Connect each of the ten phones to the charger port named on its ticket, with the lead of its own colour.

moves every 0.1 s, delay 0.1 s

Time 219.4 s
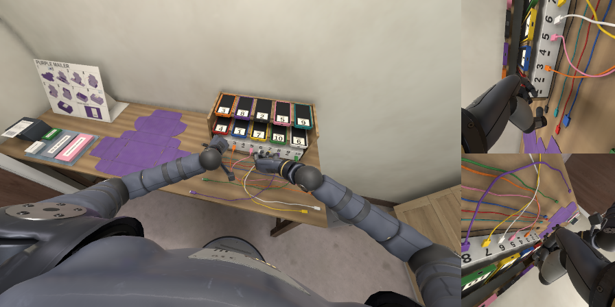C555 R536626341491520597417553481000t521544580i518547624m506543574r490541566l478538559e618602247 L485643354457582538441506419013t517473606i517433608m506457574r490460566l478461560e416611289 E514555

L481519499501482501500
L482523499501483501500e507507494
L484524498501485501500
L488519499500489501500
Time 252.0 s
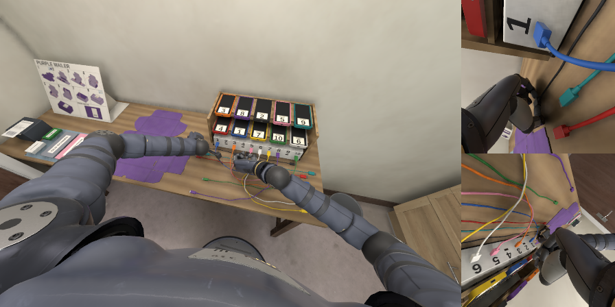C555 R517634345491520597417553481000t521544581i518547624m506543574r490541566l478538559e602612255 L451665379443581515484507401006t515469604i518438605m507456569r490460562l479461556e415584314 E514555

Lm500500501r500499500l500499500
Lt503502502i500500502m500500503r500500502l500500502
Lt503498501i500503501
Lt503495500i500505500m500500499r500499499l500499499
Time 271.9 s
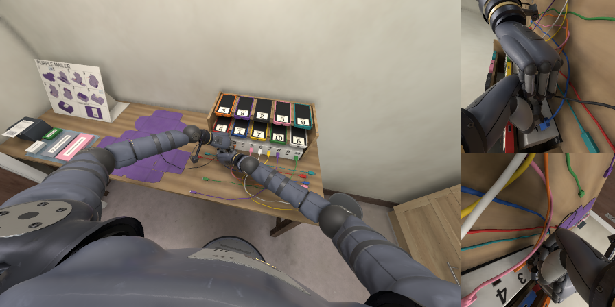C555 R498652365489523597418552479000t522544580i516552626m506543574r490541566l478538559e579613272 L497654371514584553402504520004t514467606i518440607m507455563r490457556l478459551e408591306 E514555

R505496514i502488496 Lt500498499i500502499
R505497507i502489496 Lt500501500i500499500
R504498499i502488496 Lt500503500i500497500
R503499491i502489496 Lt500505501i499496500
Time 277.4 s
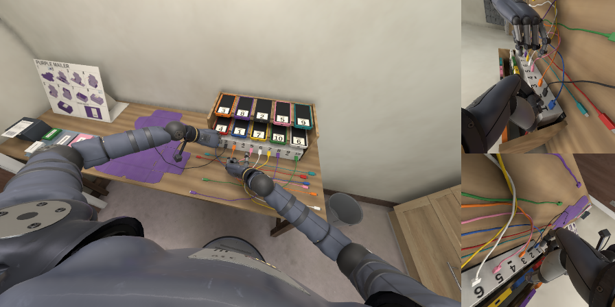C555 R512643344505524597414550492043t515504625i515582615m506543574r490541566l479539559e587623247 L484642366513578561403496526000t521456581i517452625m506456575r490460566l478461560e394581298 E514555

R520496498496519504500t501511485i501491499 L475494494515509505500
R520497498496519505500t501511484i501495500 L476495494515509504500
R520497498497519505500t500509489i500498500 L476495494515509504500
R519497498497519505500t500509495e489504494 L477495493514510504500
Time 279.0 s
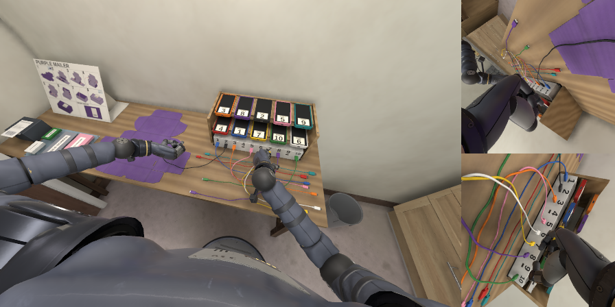C555 R549641338575553540441525577015t517526606i517567608m506543574r490540566l478539560e578626243 L448631357548521585432447551000t521456581i517452625m506456575r490460566l478461560e374565271 E514555

R521500498502518506500e504497507
R520499498502518506500e503498506
R521500498502518506500e504497506
R521500498503518506500e506496507
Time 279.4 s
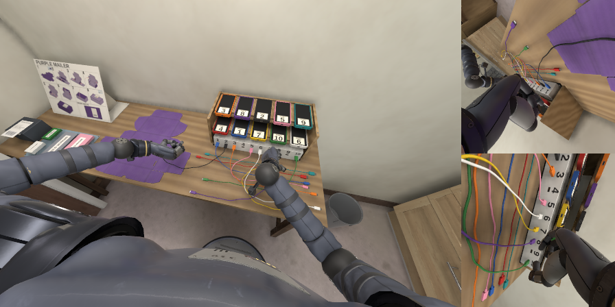C555 R557641337577559523459519589015t517526606i517567608m506543574r490540566l478539560e579625246 L448631357548520585432447551000t521456581i517452625m506456575r490460566l478461560e374565271 E514555

R522499498503518506500e504498505
R522500497504518506500e498501502
R521501497504519506500e495502500
R521503497504519505500e494501499
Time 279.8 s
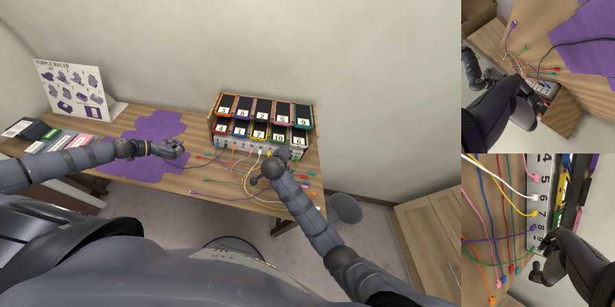C555 R567641335575567503486511598015t517526606i517567608m506543574r490540566l478539560e580624247 L448631357548520585432447551000t521456581i517452625m506456575r490460566l478461560e374565271 E514555

R522504498505518505500
R522507497505518505500
R522509497505518504500
R521513497506518504500
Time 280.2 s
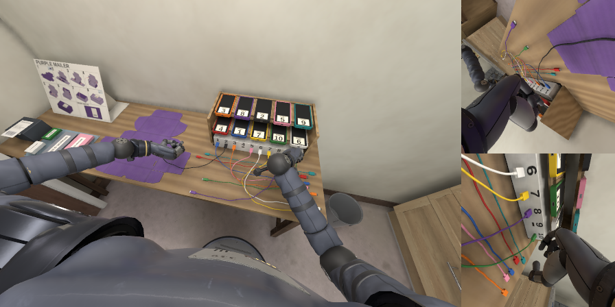C555 R575643334569572490509505599015t517526606i517567608m506543574r490540566l478539560e578625247 L448631357548520585432447551000t521456581i517452625m506456574r490460566l478461560e374565271 E514555

R522517497506518503500
R521520497506517503500
R520520498506516503500
R518519498506514502500
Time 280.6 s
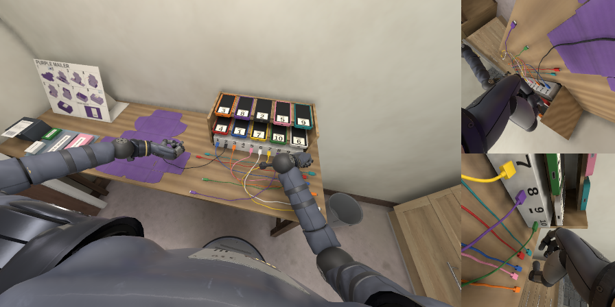C555 R584649332560577478535499594015t517526606i517567608m506543574r490540566l478539560e575626246 L448631357548520585432447551000t521456581i517452625m506456575r490460566l478461560e374565271 E514555

R514514498504511501500
R508509499503507501500
R503504500
hold
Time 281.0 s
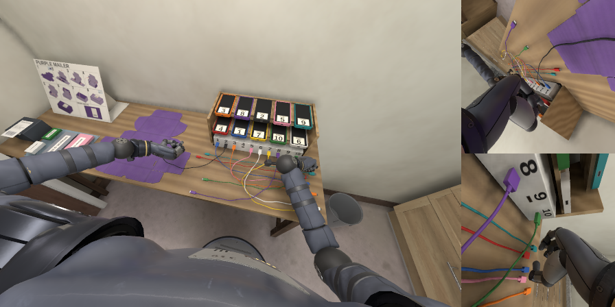C555 R591657331553581473553493585015t517526606i517567608m506543574r490540566l478539560e574626246 L448631357548520585432447551000t521456581i517452625m506456575r490460566l478461560e374565271 E514555

hold
R501507499500501499500e507498503
R501514499499502499500e511497504
R501516499499502500500e507498503
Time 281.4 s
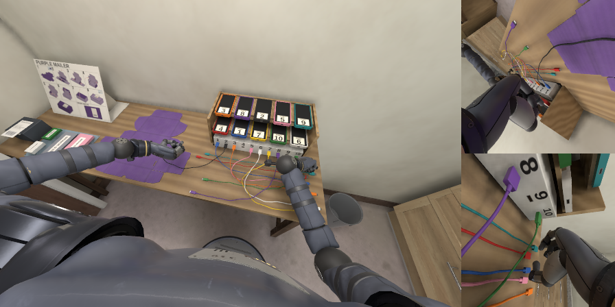C555 R591658331553581473554493584015t517526606i517567608m506543574r490540566l478539560e575626246 L448631357548520585432447551000t521456581i517452625m506456574r490460566l478461560e374565271 E514555

R501515499500502500500
R500512499
R499509499
R500505500
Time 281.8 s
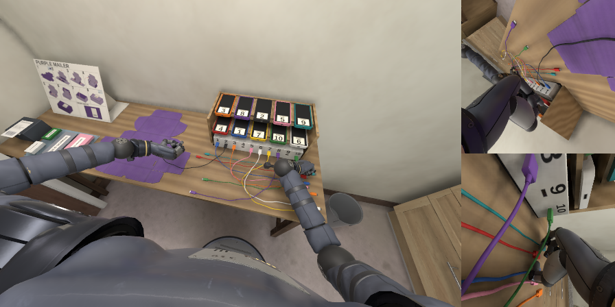C555 R592664331552580471556493582015t517526606i517567608m506543574r490540566l478539560e576625247 L448631357548520585432447551000t521456581i517452625m506456575r490460566l478461560e374565271 E514555

hold
Rt503500501
hold
Rt503503501i500496500
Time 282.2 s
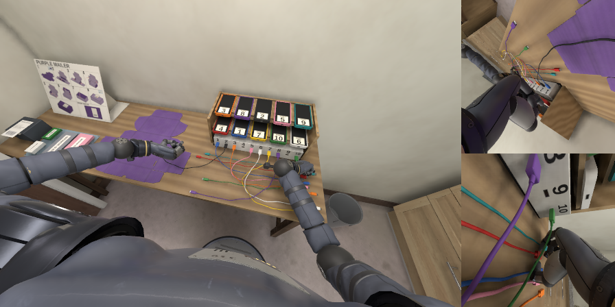C555 R592665331552580471556493582014t515526605i517568608m506543574r490540566l478539560e576625247 L448631357548520585432447551000t521456581i517452625m506456575r490460566l478461560e374565271 E514555

Rt502504501i500495500
Ri500495500
Ri501495500
Rt503503500i501495500
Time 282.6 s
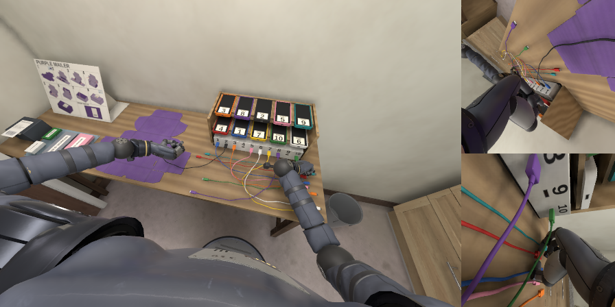C555 R591665331552580471556493582010t515528606i518564608m506543574r490540566l478539560e576625247 L448631357548520585432447551000t521456581i517452625m506456575r490460566l478461560e374565271 E514555

R501504499t503503500i501495500
Rt502503500i500495500
Rt502500500i500498499
Rt502504499i501495498m500500498r500500498l501500498
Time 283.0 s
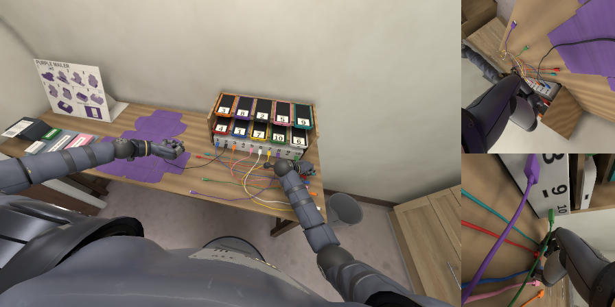C555 R592664331552580472556492582006t516531606i518560608m506543574r490540566l478539560e576625247 L448631357548520585432447551000t521456581i517452625m506456574r490460566l478461560e374565271 E514555

Rt502507497i501492496m500500497r500500497
Rt502508497m500500497r500500497l501500497
Rm500500497r500500497
Ri502491496m500500497r500500497l501500497
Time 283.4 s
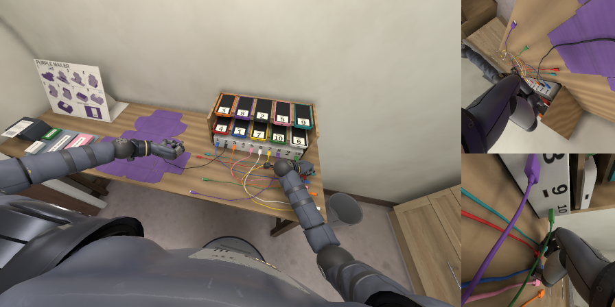C555 R592665331552580472556492582004t517533605i518560608m506543572r490540563l479539558e576625247 L448631357548520585432447551000t521456581i517452625m506456575r490460566l478461560e374565271 E514555

Rm500500497r500500497
hold
Rm500500497r500500497l500500498
R500504499
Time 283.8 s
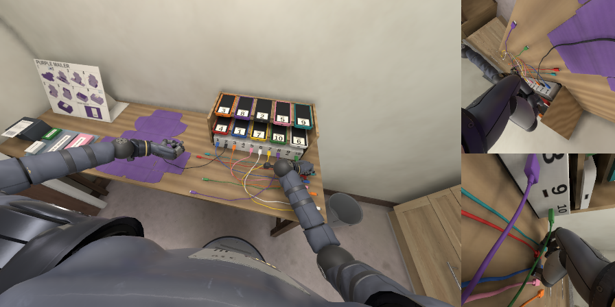C555 R592664331552580472556492582004t517533605i519560608m506544568r490540560l479539555e576625247 L448631357548520585432447551000t521456581i517452625m506456574r490460566l478461560e374565271 E514555

R500500499m500500497r500501498l500501498
R500496499
R501493499m500501498r499501499l500501499
R500490500t501504499i501493497m500501498r499501499l500501499
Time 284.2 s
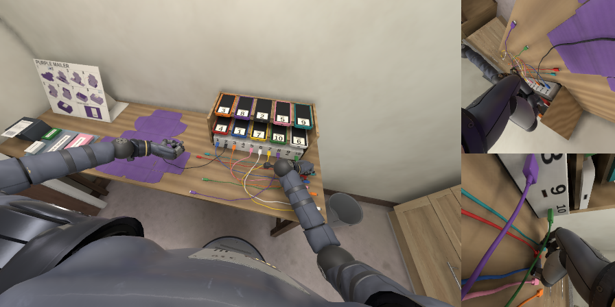C555 R591663330552580471556493583004t517533606i519560608m506544564r491541558l479540552e576625247 L448631357548520585432447551000t521456581i517452625m506456575r490460566l478461560e374565271 E514555

R500489500t500502499i500495498m500501499
R500490500r500502500l500501500
R501494500m500500501r500501500
Rm500500502r500501501
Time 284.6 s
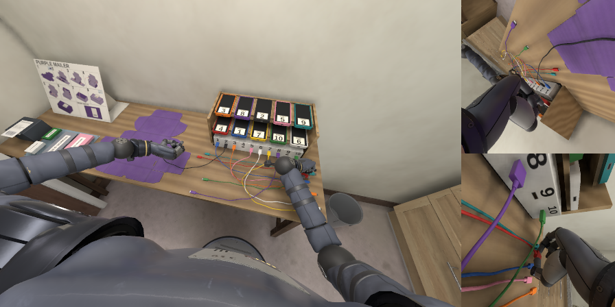C555 R591659331552580471556493583004t518533606i518560609m506545563r490542557l478541552e577625247 L448631357548520585432447551000t521456581i517452625m506456575r490460566l478461560e374565271 E514555

hold
hold
R505493498500498501500
R512484496501496502500
